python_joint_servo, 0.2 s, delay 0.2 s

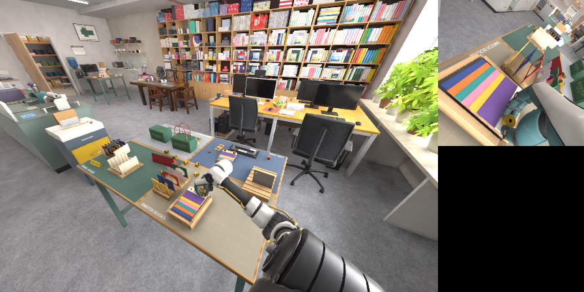R joints 9 38 99 49 -71 -18, 479 -384 78, 0 0 -100, 92 38 0, 15, tips 15 32 124, 23 61 125, 7 64 125, -9 41 57, -21 40 52. Torso joints 428. Base. Head -46 32. Camera 55 -70 712, 59 -60 -54, -72 -70 0
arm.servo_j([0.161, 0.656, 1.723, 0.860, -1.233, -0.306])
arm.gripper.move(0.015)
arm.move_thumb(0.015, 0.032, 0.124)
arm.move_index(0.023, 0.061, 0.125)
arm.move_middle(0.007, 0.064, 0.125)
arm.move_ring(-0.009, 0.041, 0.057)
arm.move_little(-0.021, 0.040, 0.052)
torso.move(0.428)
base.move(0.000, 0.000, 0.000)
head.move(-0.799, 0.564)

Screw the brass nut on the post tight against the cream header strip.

arm.servo_j([0.159, 0.361, 1.778, 0.053, -1.358, 0.512])
arm.gripper.move(0.001)
arm.move_thumb(0.017, 0.043, 0.121)
arm.move_index(0.022, 0.056, 0.124)
arm.move_middle(0.006, 0.056, 0.122)
arm.move_ring(-0.010, 0.041, 0.057)
arm.move_little(-0.021, 0.042, 0.051)
head.move(-0.796, 0.564)
